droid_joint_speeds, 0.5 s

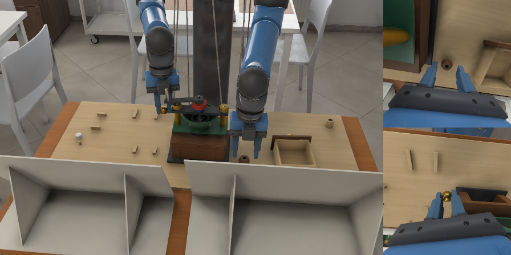R joints -15 3 94 0 -96 0, 447 -121 93, 1 0 -100, -26 97 0, 22. L joints -10 29 51 0 -80 10, 590 125 63, 0 0 -100, 0 100 0, 47. Torso joints 830. Base. Camera 1393 53 787, -78 -7 -63, -9 100 0

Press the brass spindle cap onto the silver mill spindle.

[-0.23, 0.38, 0.16, 0.01, -0.53, 0.23, 1.00, 0.00, 0.00, 0.00, 0.00, 0.00, 0.00, 0.50, 0.000, 0.000, 0.000, 0.000]
